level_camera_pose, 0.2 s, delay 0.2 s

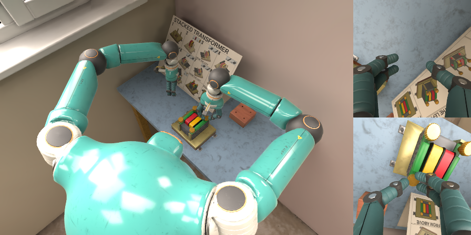R 85 800 515, -11 99 0, -91 -10 41, 11, tips 0 -14 145, 12 13 146, -12 15 146. L -61 840 709, 0 100 0, 20 0 98, 49, tips 0 34 146, 12 -32 147, -12 -32 147. Base. Camera 916, -5 84 54, 100 6 0
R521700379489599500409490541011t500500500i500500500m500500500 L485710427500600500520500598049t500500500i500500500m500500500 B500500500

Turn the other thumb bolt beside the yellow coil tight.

R521700379489599500407490536014t500498500i500502500m500502500 L485710427500600500520501598049m500499500
